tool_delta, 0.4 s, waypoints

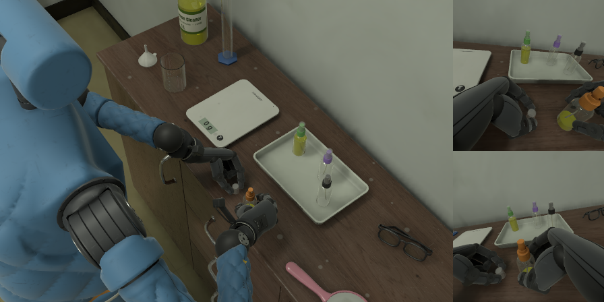R 38 1223 785, -26 68 69, 94 0 35, 26, tips 17 25 123, 25 67 125, 6 68 125, -14 43 57. L -1 1255 860, 39 75 -54, -67 -17 -72, 4, tips 16 -32 123, 25 -60 125, 6 -44 73, -13 -40 65. Camera 1273, -1 79 61, 100 2 0

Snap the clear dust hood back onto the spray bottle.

R500500500500500500485t503526491i499486496m500487495r500500500 L509502490500500500496t502490498i499510496m500500496r500500496
